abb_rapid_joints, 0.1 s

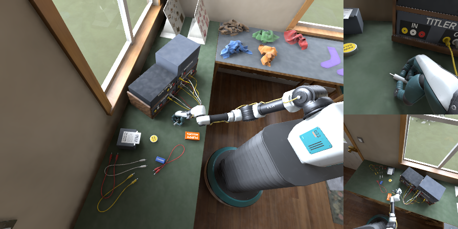R joints 12 18 75 3 -41 64, 551 -393 -4, 39 31 -86, 63 -78 1, 3, tips 18 33 106, 19 58 108, 6 44 74, -10 40 66, -21 39 59. Torso joints 366. Base. Camera 715 83 1054, -13 -46 -88, -98 21 3
MoveAbsJ [12.0,18.2,74.5,3.4,-40.8,63.6], vmax, fine, tool0;
g_MoveTo 3.2;
Set_thumb [18.2,32.7,106.0];
Set_index [18.7,58.1,107.8];
Set_middle [6.4,43.7,74.1];
Set_ring [-10.1,40.3,65.9];
Set_little [-21.4,39.0,59.3];
Set_torso [366.3];
Set_base [0.0,0.0,0.0];

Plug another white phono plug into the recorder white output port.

MoveAbsJ [12.0,18.1,74.3,3.4,-40.8,63.6], vmax, fine, tool0;
g_MoveTo 3.8;
Set_thumb [17.6,32.6,106.1];
Set_index [18.2,56.7,106.8];
Set_middle [6.4,43.6,73.6];
Set_ring [-10.1,40.3,65.7];
Set_little [-21.1,39.0,59.3];
